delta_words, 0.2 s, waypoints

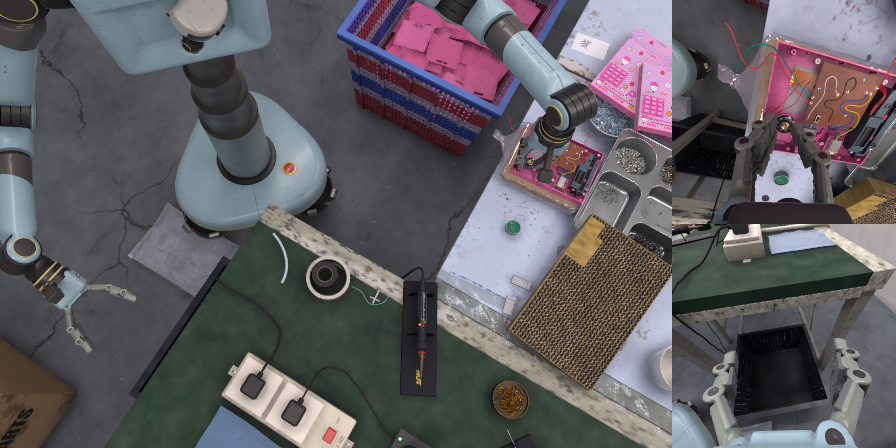R -476 1114 133, 69 50 -53, -63 3 -78, 104. L 416 1053 475, 3 100 0, 96 -3 -29, 20. Camera 1848, -1 95 30, 100 1 0

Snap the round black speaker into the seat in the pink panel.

R right 0 L down 2 away 1
